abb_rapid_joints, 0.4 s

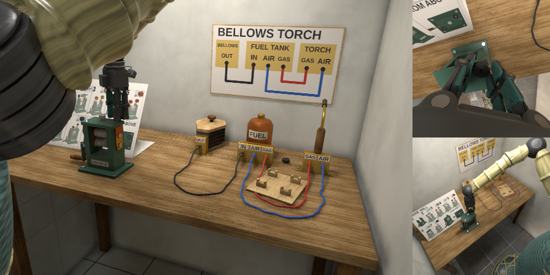R joints 123 18 49 105 118 57 102, 698 17 203, 0 0 -100, -58 -81 0, 34. Torso joints 671. Base. Camera -169 -507 474, 91 23 -34, 25 -97 3
MoveAbsJ [123.5,17.6,49.5,104.5,118.4,57.5,102.4], vmax, fine, tool0;
g_MoveTo 33.6;
Set_torso [670.7];
Set_base [0.0,0.0,0.0];

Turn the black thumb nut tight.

MoveAbsJ [121.8,18.8,51.8,104.5,116.3,59.5,87.1], vmax, fine, tool0;
